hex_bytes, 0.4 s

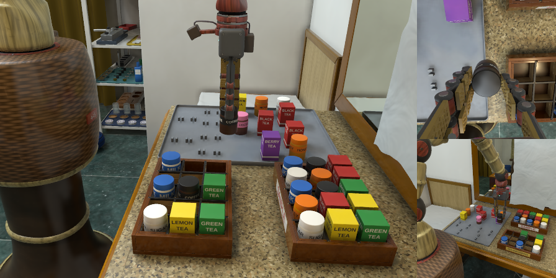R 53 299 784, 1 100 1, -5 1 -100, 39. Base. Camera 459, 1 44 90, 100 -2 0

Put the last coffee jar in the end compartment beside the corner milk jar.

510B3181D7F77F9800B94800800800
